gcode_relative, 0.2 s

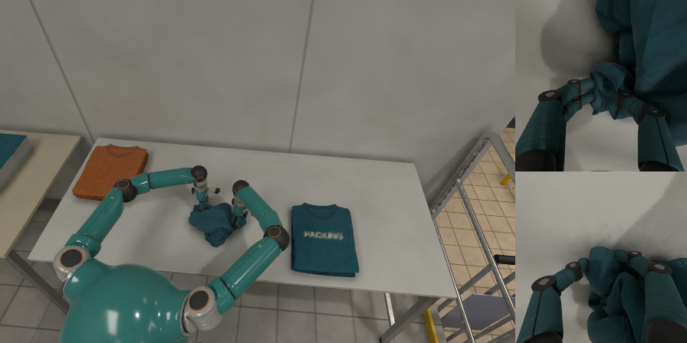R 585 -186 23, -1 -1 -100, -97 26 0, 42, tips 0 -25 145, 12 26 146, -12 41 147. L 604 10 25, 0 0 -100, -95 -30 0, 20, tips 0 20 146, 12 -17 146, -12 -17 146. Base. Camera -233 -464 1332, 65 17 -74, 29 -96 4

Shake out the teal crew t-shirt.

T1 G91 G1 X0.0 Y0.0 Z0.0 A0.0 B0.0 C0.0 S36.1
T1 M100 (thumb) 0.0 3.1 0.0
T1 M100 (index) 0.0 -1.5 0.0
T2 G91 G1 X0.0 Y0.0 Z0.0 A0.0 B0.0 C0.0 S11.3
T2 M100 (thumb) 0.0 -2.3 0.1
T2 M100 (index) 0.0 2.1 0.0
T2 M100 (middle) 0.0 3.2 0.0
